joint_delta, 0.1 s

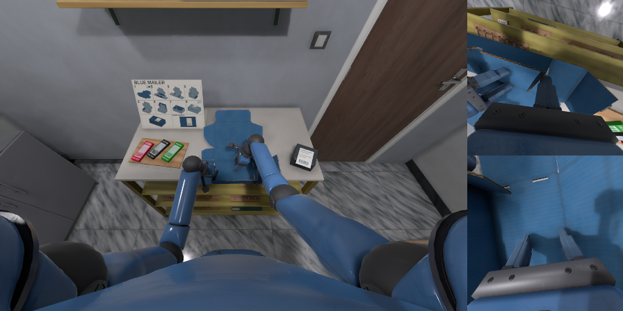R joints -12 33 51 25 -80 97, 604 -10 819, -1 42 -91, 100 2 0, 55. L joints -9 3 104 8 -87 13, 514 116 865, 31 -19 -93, -2 98 -21, 0. Torso joints 713. Base. Head 0 55. Camera 99 0 1629, 58 0 -82, 0 -100 0

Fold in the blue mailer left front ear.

R500505477500514492501 L457501483487523540500 B500500500 E500500
